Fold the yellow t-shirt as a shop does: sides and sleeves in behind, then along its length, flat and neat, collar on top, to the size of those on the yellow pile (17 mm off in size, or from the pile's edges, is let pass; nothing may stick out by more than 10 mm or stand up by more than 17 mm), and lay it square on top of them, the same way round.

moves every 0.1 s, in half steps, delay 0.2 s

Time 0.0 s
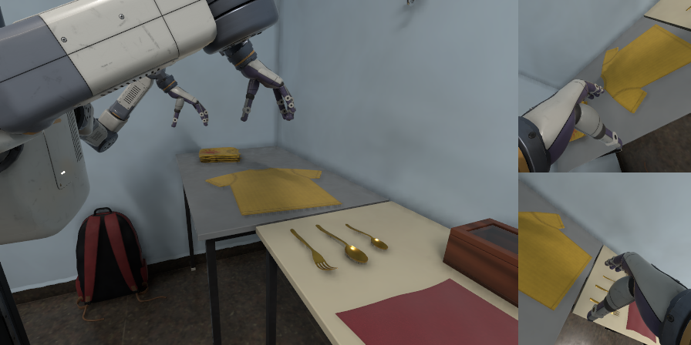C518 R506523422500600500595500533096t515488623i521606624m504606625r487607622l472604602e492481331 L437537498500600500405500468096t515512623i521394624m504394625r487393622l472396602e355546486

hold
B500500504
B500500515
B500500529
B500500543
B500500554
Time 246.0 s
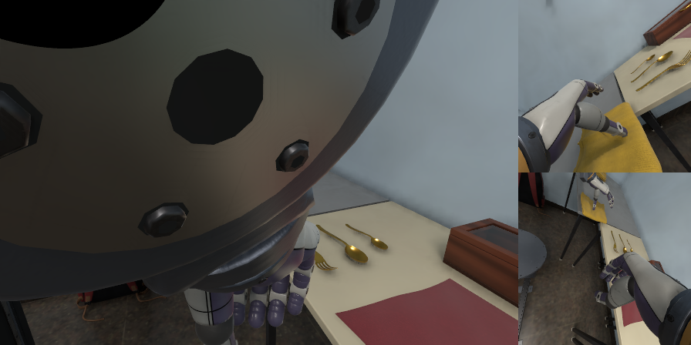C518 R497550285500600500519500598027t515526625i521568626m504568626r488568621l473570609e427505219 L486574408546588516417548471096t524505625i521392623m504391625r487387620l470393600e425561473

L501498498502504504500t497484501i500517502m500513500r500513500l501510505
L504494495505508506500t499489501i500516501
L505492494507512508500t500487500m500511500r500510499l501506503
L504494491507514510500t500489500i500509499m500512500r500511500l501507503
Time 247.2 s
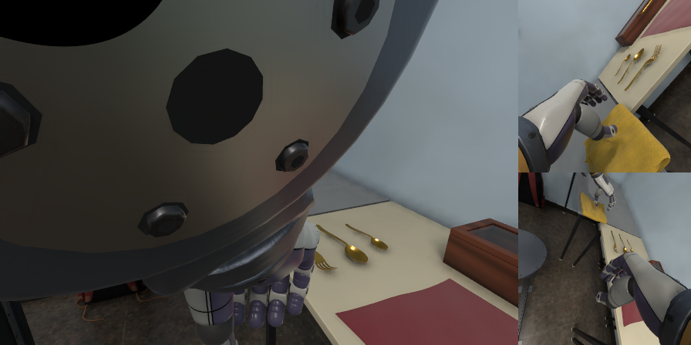C518 R497550285500600500519500598027t515526625i521568626m504568626r488568621l473570609e427505219 L488571404532593519405532502057t515488624i521418625m504415625r487416622l473415609e431552475

L505496486512524517500
L505496486512526517500
L505496484512526517500
L505498484514526518500
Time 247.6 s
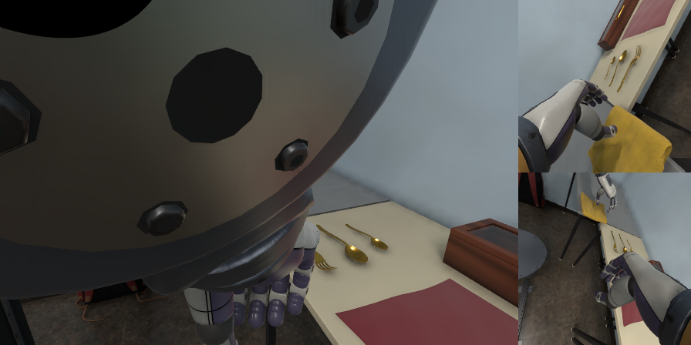C518 R497550285500600500519500598027t515526625i521568626m504568626r488568621l473570609e427505219 L489570402525594522404521519057t515489624i521417625m504417625r487416622l473415609e434547475

L502500484514526518500
L502502484514526518500
L502502484516526519500
L501504486516528519500
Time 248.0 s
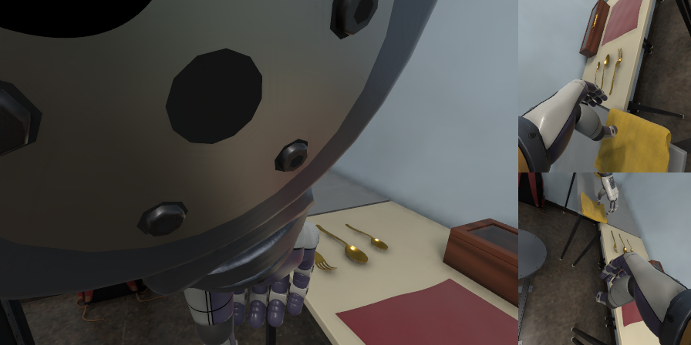C518 R497550285500600500519500598027t515526625i521568626m504568626r488568621l473570609e427505219 L490570399517594528408505539057t515489624i521417625m504417625r487416622l473415609e438543474

L501504486514528518500
L501506486514528521500
L501508486514528521500
L501510486516528519500
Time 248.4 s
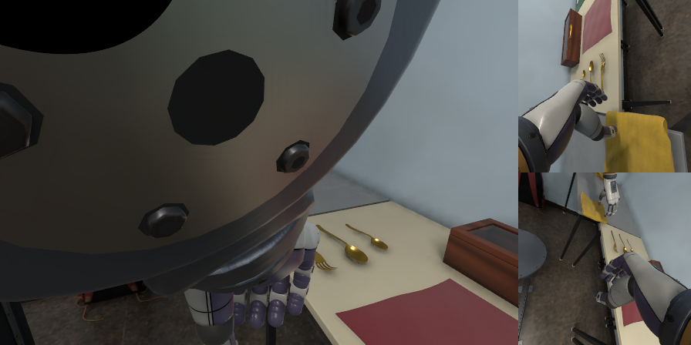C518 R497550285500600500519500598027t515526625i521568626m504568626r488568621l473570609e427505219 L490571395510592537421485559057t515489624i521417625m504417625r487416622l473415609e445539470

L500510487516528519500
L500512487514528518500
L498514489514528518500e523486477
L497514490516526519500
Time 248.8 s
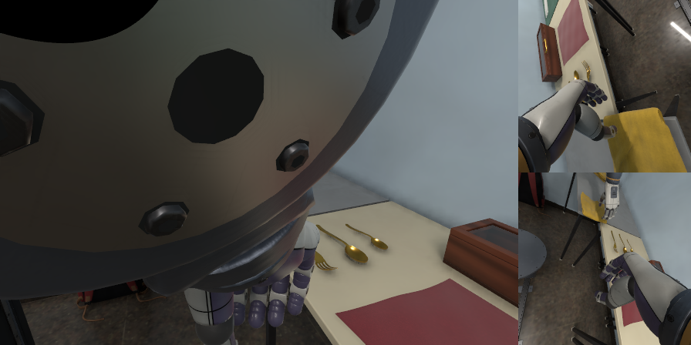C518 R497550285500600500519500598027t515526625i521568626m504568626r488568621l473570609e427505219 L489573393505588546438466571057t515489624i521417625m504417625r487416622l473415609e450536465

L497514490516526519500
L497516490513526520500
L498518493514526518500
L496520495514526518500
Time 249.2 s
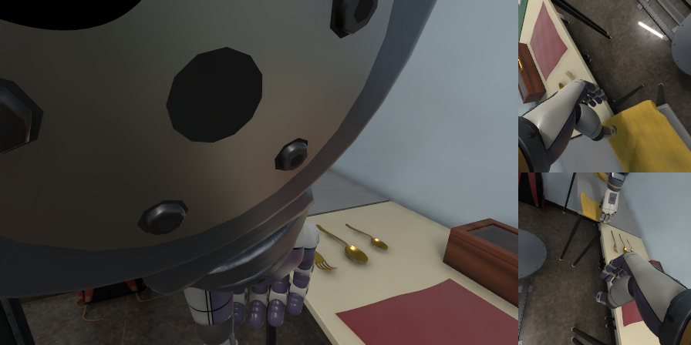C518 R497550285500600500519500598027t515526625i521568626m504568626r488568621l473570609e427505219 L489576391503583555459450577057t515489624i521417625m504417625r487416622l473415609e455534459

L498520493512524517500
L496520495512524517500
L497520498512524517500
L497518498514522515500
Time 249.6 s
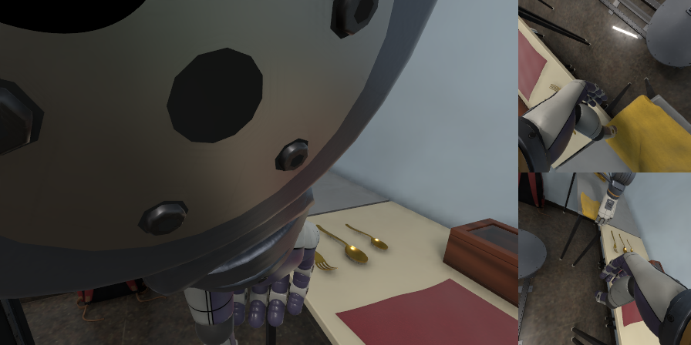C518 R497550285500600500519500598027t515526625i521568626m504568626r488568621l473570609e427505219 L488580390503578563481439577057t515489624i521417625m504417625r487416622l473415609e459534454

L496520499512520514500
L498520499510518513500
L497520500507514510500
L496518502
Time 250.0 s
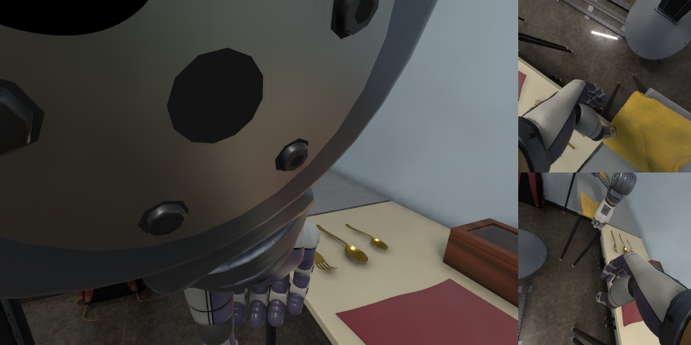C518 R497550285500600500519500598027t515526625i521568626m504568626r488568621l473570609e427505219 L488584390505572569501431572057t515489624i521417625m504417625r487416622l473415609e461535449

L498518503
L498516503
L498514503
L499514504
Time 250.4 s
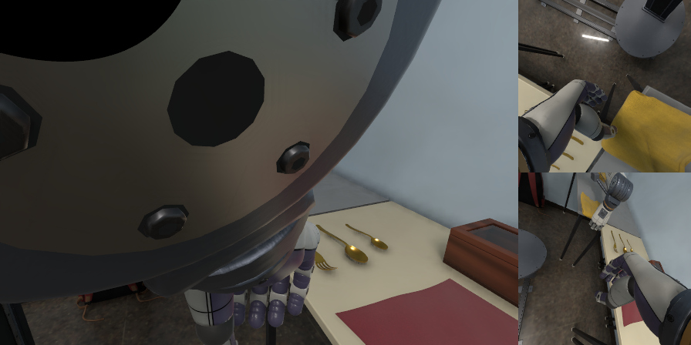C518 R497550285500600500519500598027t515526625i521568626m504568626r488568621l473570609e427505219 L487587390506571571506429570057t515489624i521417625m504417625r487416622l473415609e461536449

L500510503
hold
L500502500
hold
